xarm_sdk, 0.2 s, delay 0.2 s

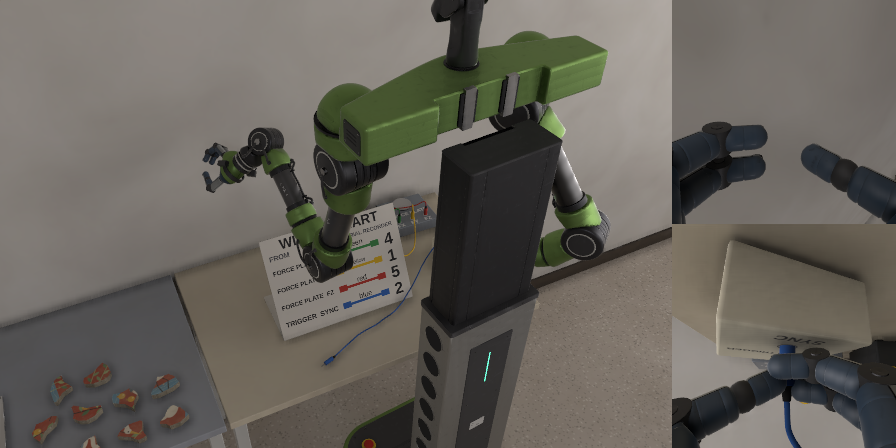R 310 -272 71, 80 -6 -59, -1 99 -11, 0, tips 0 -7 128, 12 -1 127, -12 11 132. L 621 388 432, 83 43 -35, -55 55 -63, 22, tips 0 20 129, 12 -19 131, -12 -19 130. Base. Camera -890 757 1487, 68 -35 -65, -48 -88 -3
right.set_servo_cartesian([310.3, -272.3, 71.2, -169.7, 52.8, -171.3])
right.set_gripper_position(0)
right.move_thumb(0.0, -7.0, 127.7)
right.move_index(11.5, -1.4, 127.1)
right.move_middle(-11.5, 11.4, 132.2)
left.set_servo_cartesian([621.3, 387.8, 432.2, -119.0, 43.7, -83.8])
left.set_gripper_position(152)
left.move_thumb(0.0, 20.2, 129.4)
left.move_index(11.5, -19.5, 130.6)
left.move_middle(-11.5, -19.4, 130.3)
base.move(0.0, 0.0, 0.0)

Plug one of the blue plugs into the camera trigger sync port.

right.set_servo_cartesian([308.8, -272.5, 77.9, -169.5, 52.5, -171.1])
right.set_gripper_position(85)
right.move_thumb(0.0, -16.5, 128.4)
right.move_index(11.5, 13.0, 128.4)
right.move_middle(-11.5, 20.8, 131.2)
left.set_servo_cartesian([622.1, 387.5, 432.2, -119.1, 43.6, -83.8])
left.set_gripper_position(151)
left.move_thumb(0.0, 21.0, 129.6)
left.move_index(11.5, -19.5, 130.7)
left.move_middle(-11.5, -20.1, 130.2)
base.move(0.1, 0.0, 0.0)
